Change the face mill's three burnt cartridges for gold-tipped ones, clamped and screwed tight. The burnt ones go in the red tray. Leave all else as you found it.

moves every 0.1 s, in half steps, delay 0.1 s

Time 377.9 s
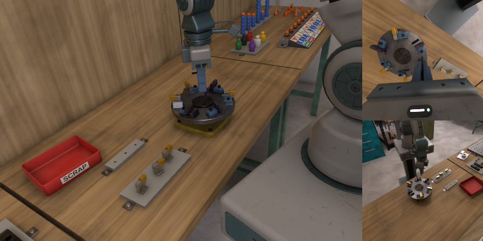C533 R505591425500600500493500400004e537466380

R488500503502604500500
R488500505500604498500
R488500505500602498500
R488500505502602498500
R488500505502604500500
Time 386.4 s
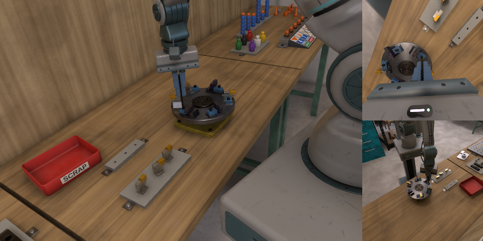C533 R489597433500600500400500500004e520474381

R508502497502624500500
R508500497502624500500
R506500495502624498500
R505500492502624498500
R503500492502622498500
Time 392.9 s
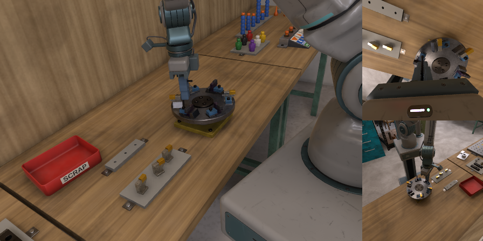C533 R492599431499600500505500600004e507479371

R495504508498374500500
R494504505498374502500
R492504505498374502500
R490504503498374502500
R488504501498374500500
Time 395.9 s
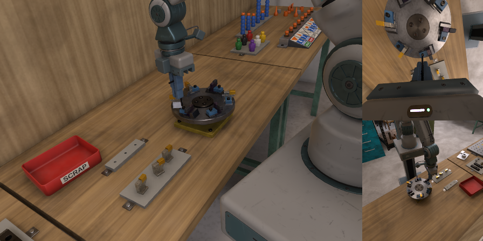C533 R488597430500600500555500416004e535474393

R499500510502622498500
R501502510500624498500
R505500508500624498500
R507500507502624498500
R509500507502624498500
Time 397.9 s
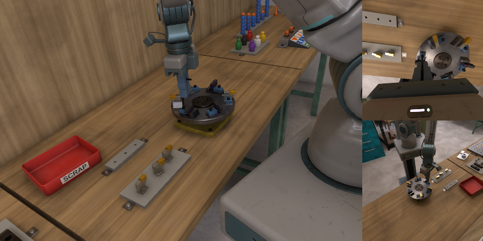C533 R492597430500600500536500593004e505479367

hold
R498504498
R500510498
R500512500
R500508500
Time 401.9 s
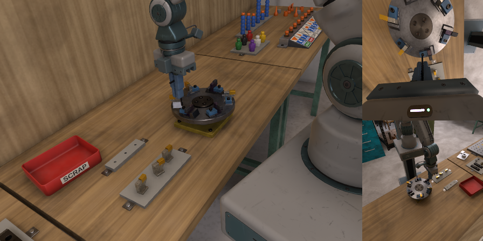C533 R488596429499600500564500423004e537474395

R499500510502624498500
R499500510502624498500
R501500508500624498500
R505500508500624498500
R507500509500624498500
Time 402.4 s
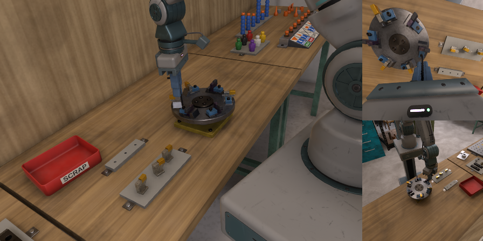C533 R488596432500600500460500409004e529474389

R507500507502624498500
R510500505502624498500
R512500503502624498500
R512500501502624498500
R510500499502622498500
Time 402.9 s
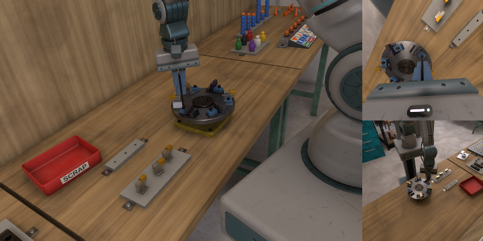C533 R490596433500600500400500495004e522474383

R508500497502622500500
R508500495502624500500
R509500493502624498500
R507500493502624498500
R503500492502624500500
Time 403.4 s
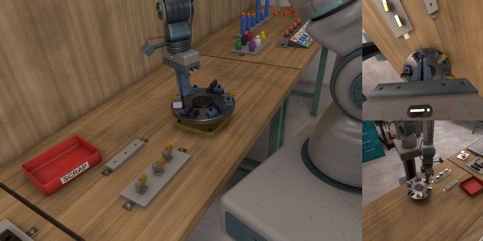C533 R492596432500600500450500587004e515475375

R503500492502624500500
R501500492502616498500
R499500494502574498500
R500500498500530500500
R502500500
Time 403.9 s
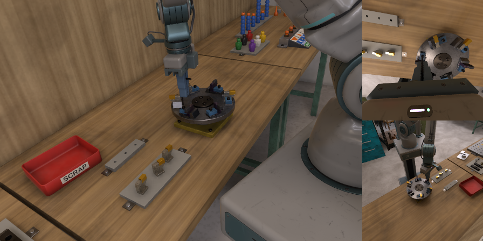C533 R491597430500600501535499594004e507478368

hold
hold
hold
R500504500
R500508500
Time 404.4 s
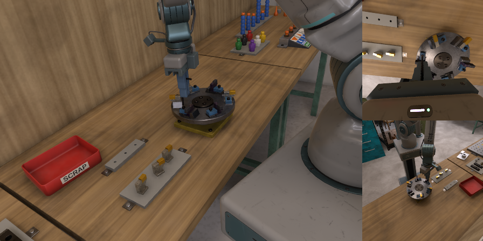C533 R492597430500600500536500593004e507478368

R500512500
R502510500
hold
hold
hold
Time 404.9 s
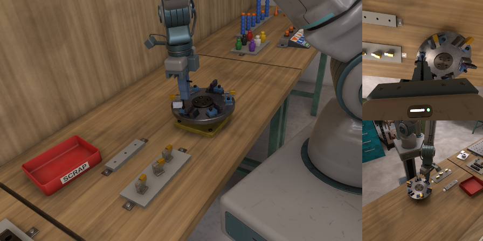C533 R492598430500600500536500593004e506479369

R500500502500452500500
R500500506498402500500
R499500508498376502500
R497500508496376502500
R496500506498376502500
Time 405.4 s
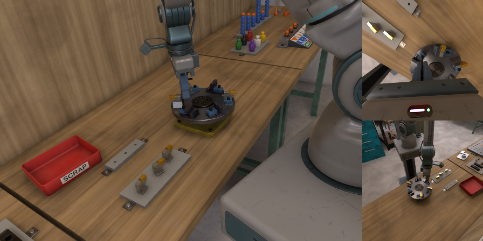C533 R492598432500600501471499596004e510477373

R492500505496376502500
R490500503496376502500
R490500501496374502500
R488500497498374502500
R488500495496376502500
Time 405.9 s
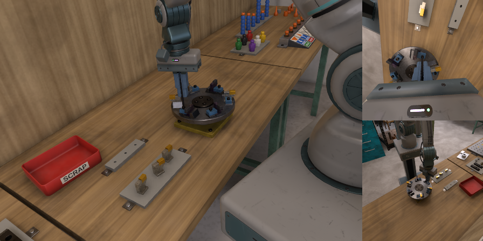C533 R490598433500600501402500517004e519475381

R489500493496376502500
R489500491496376502500
R491500489496376502500e524498522
R491500489496376502500
R493500487496376502500
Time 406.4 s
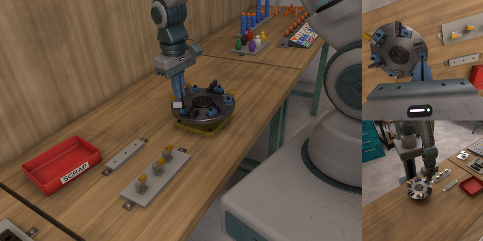C533 R488598433500600501440501420004e525474387

R495498488496376502500
R497498486496376502500
R499498486498376502500
R499498488498376504500
R501498488496376504500
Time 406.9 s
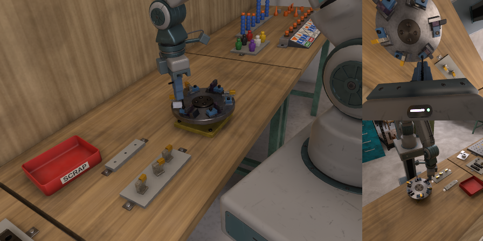C533 R488598430500600501544501410004e533474393

R503498490496376502500
R503498492498376502500
R502498494498376504500
R502496496498382504500
R500490496498424504500
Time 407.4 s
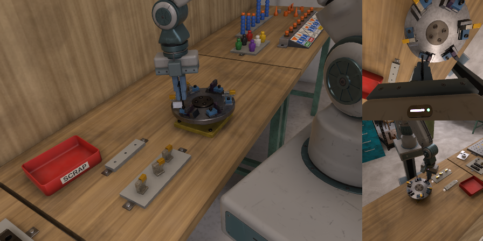C533 R491598429501600501600499498004e542476400

R494484498500478504500
R492486497500544502500
R494496501500594500500
R492500503500618498500
R492500503500624498500
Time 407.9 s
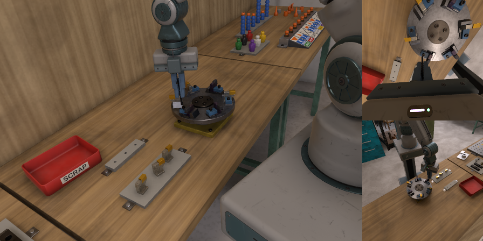C533 R489596429499600500598501478004e544475399

R494500505500624498500
R495502508500624498500
R497500510500624498500
R499500510502624498500
R501500510502624498500
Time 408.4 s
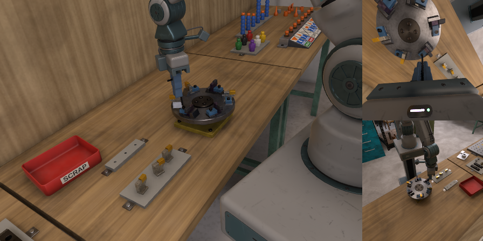C533 R488596430500600500524500403004e535474393

R501500510502624498500
R505500510500622498500
R507500509500622498500
R509500507502624498500
R508500505502624498500
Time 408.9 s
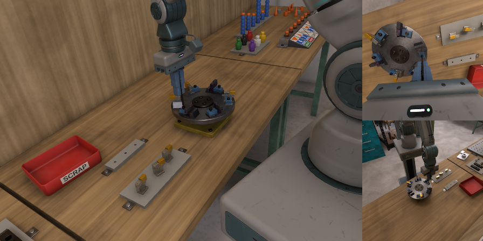C533 R489596433500600500425500434004e527474387

R510500501502624498500
R512500501502624500500
R512500499502624500500
R510500497502624498500
R508500495502624498500
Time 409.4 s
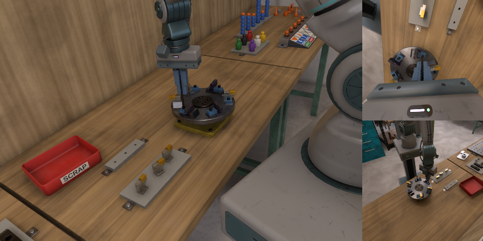C533 R491596433499600500408499538004e520474381

R507500493502624498500
R507500493502624500500
R505500492502624500500
R501500492502624500500
R499500490502616498500
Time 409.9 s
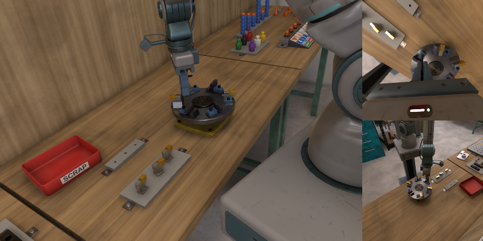C533 R492596431499600500493500600004e512476373

R500500494500574498500
R500500498500528500500
R502500500500504500500
hold
R500500500500500500500
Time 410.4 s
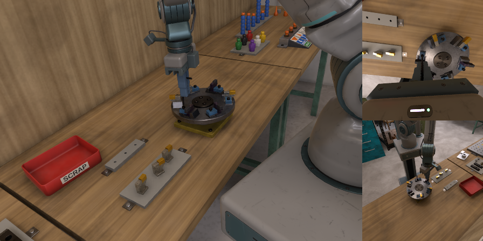C533 R492596430500600500536500593004e507477368

hold
hold
R498502500
R498508500
R500514500
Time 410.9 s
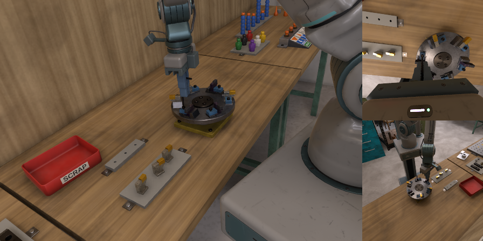C533 R492596430500600500536500593004e507478368

hold
hold
hold
R500498504500452500500
R499498508498404502500
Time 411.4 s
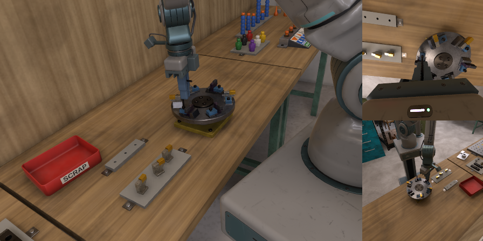C533 R492598430500600500534500594004e507479369

R499498508498380502500
R497498508498378502500
R493498507498376502500
R492498505496376502500
R490498503496378502500
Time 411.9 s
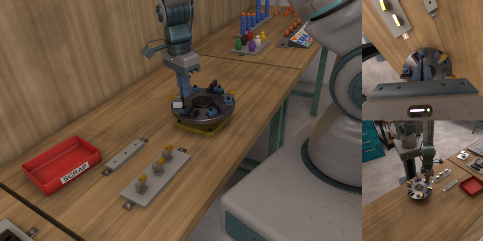C533 R492598433500600501434500575004e514476377

R490498501496378502500
R488498499496378504500
R488498497496378504500
R489498493496378502500
R489498491498378502500
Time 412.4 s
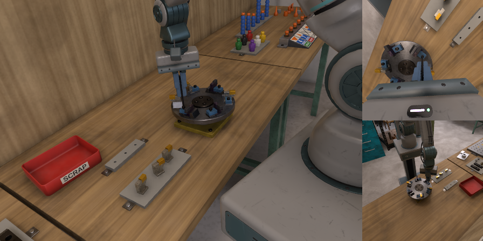C533 R490598433500600501403500477004e522474384

R489498489496376502500
R491498489496376502500
R493500487496378502500
R495500488496378504500
R497500488496378502500
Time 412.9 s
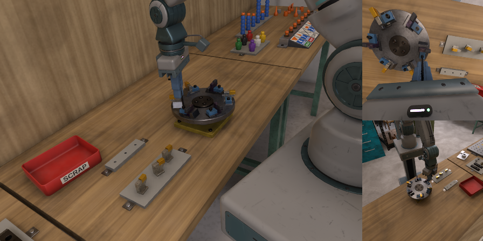C533 R488598432500600501476501403004e529474390

R497498488496378502500
R499498488498378502500
R501498488498378504500
R503500490498378504500
R505502492498386504500
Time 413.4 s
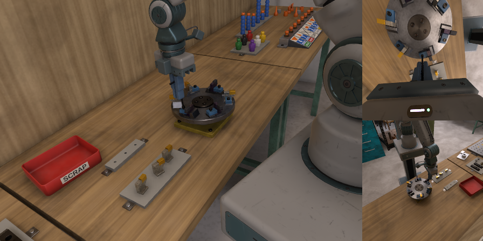C533 R488597429500600501575500434004e537475396

R504502496498426502500
R502502498500470500500
hold
hold
hold
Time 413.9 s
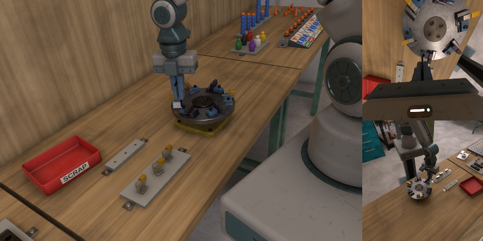C533 R489597428500600501596500472004e542476400

R502490500498522500500
R502480500500548500500
R502480502500574500500
R502490500500592498500
R502496502500602498500
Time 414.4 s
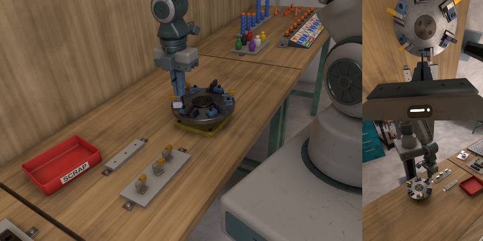C533 R489594429499600500579501438004e542473396

R504496502500604498500
R504496500500604498500
R504498502500602498500
R502498502502602498500
R502496502502604498500
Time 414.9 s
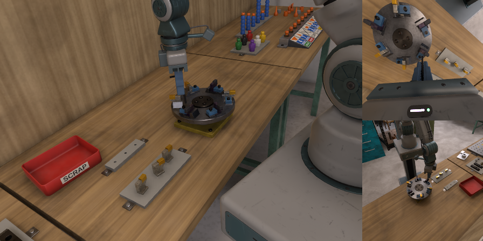C533 R490594429500600500498500400004e536471390

R504496500500604498500
R504498500500604498500
R504500502500602498500
R502498502502602498500
R502498502502604498500
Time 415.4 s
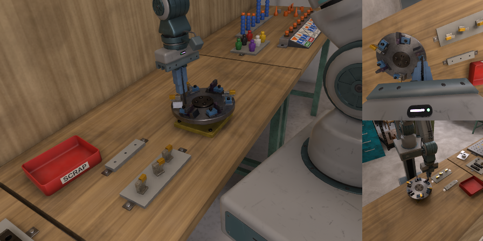C533 R491593429500600500419500441004e530471384

R502498500502604500500
R504498500502604500500
R504498500502602498500
R504498500500602498500
R502498502500604498500
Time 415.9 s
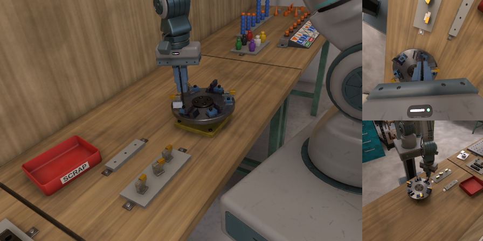C533 R491592429500600500404500529004e524471379

R504498502502604498500
R504498502502604498500
R502498500502604500500
R502498502502604500500
R504498500502602498500
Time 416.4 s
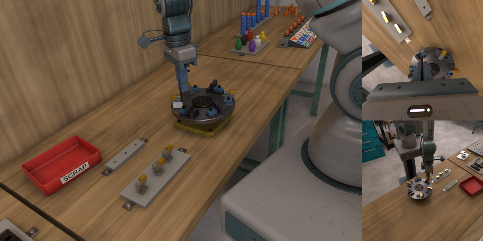C533 R491592430499600500466500594004e518472373

R504498500502600498500
R502498500502586498500
R502498500500568498500
R502498502500538500500
R500498502500514500500
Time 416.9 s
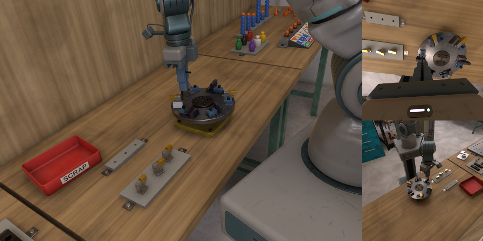C533 R492592430500600499539500592004e511474368

hold
hold
hold
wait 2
R502512498
R502522498500498500500
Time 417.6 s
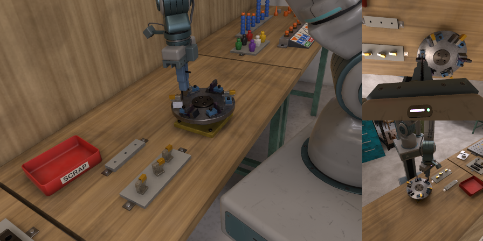C533 R492591430500600499541500591004e511475368

R502528498500496500500
R502524500500496500500
R502516500
hold
hold
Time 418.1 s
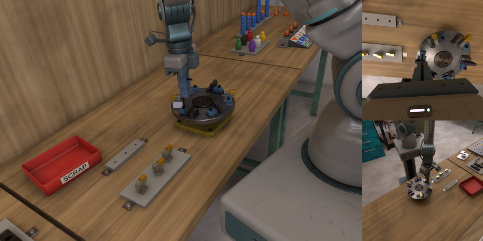C533 R492597430500600499539501592004e509477370

hold
hold
R500502500
R500508500
R500512498
R502510498
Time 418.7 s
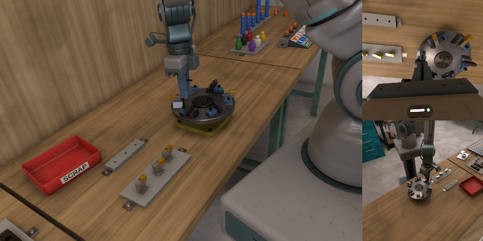C533 R492598430500600500539500592004e509477371

hold
hold
R502508500500484500500
R502508500500474500500
R502508500498492498500
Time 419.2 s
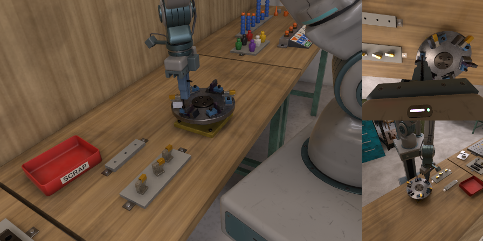C533 R492598430499600500535500594004e509477371

R500506498498520498500
R500506496500534498500
R500506496500534498500
R500506498500508498500
R502508500498482498500
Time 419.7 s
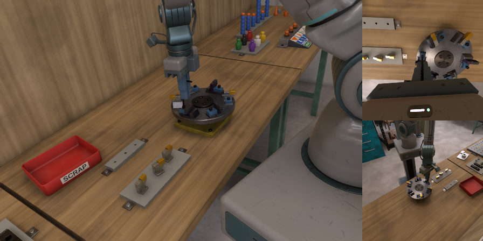C533 R492598430499600500546500589004e508478370

R502508500498480500500
hold
hold
R502508500500484498500
R502508500498474498500
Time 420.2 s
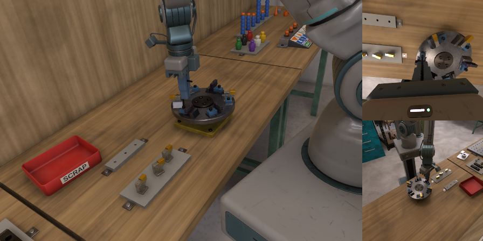C533 R492598430499600500539500592004e509477371

R502508500498492500500
R500508498500520498500
R500506496500536498500
R500506496500534498500
R500508498498508500500
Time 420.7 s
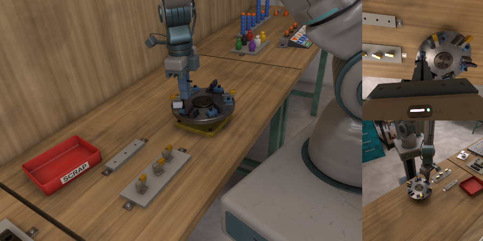C533 R492598430500600500541500591004e509477370

R502508500498482498500
R502506500498480498500
hold
R502508498500498500500
hold
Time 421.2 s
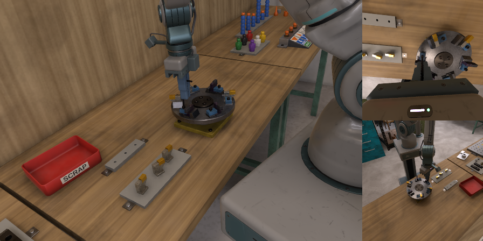C533 R492598430500600500539500592004e509477371

hold
R502508500498478498500
R502508502498458498500
R502508504498446500500
R502508502498452500500
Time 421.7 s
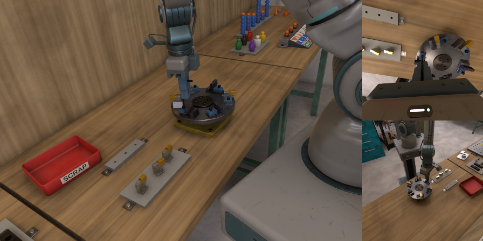C533 R492598430500600500525500597004e510477372

R502508500498488498500
R500508496500528498500
R500508494500550498500
R500508494500554498500
R500506494500554498500
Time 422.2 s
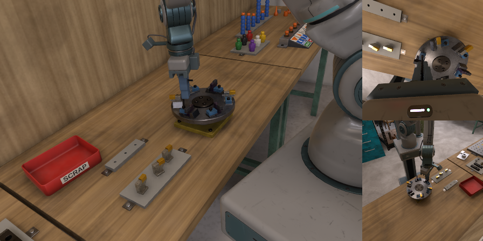C533 R492598430499600501525500597004e510477372

R500506494500554498500
R500506496500554498500
R500506496498548498500
R502506498498512498500
R504506500498474498500
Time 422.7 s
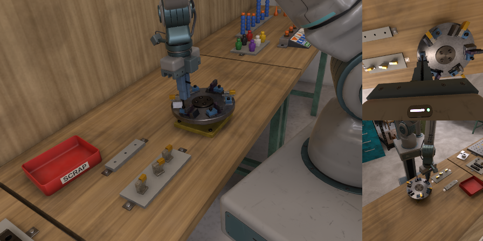C533 R492598429499600500565500576004e506479368

R504506502498452500500
R504506502498450500500
R504506500498466498500
hold
hold
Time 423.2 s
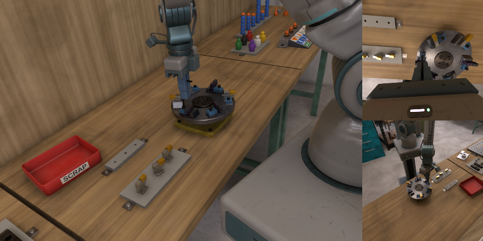C533 R492598430499600500539500592004e509477371

R504508500498478500500
R504508502498456500500
R504508502498446500500
R502508502498454498500
R502508500500488498500
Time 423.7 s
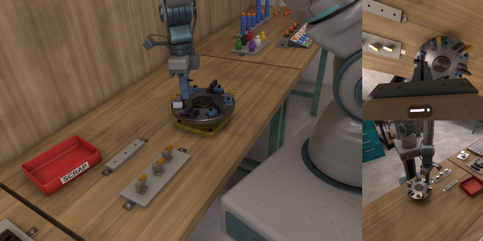C533 R492598430499600500515500599004e511476373

R502508496500526498500
R500508494500548498500
R500508494500554498500
R500506494500556498500
R500506494500556498500
